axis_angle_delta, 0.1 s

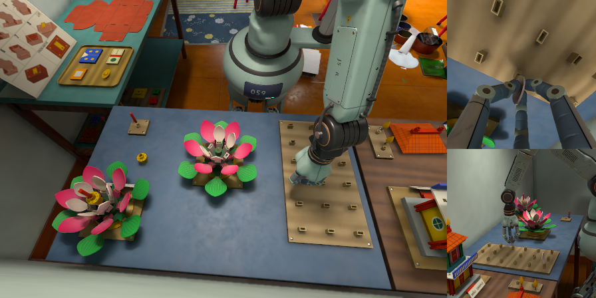R 427 108 54, 0 0 -100, 100 0 0, 6, tips 0 -11 147, 9 6 147, -10 6 147. Base. Camera 687 -99 652, -50 -5 -86, -7 100 -1

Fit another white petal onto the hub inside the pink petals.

position: -0.1 -0.1 0.3; rotation: 0.00 0.02 1.00 0.5; gripper: 0.0; thumb: 0.0 0.2 0.0; index: -0.4 -0.2 0.0; middle: 0.3 -0.2 0.0
base: 0.0 0.0 0.0
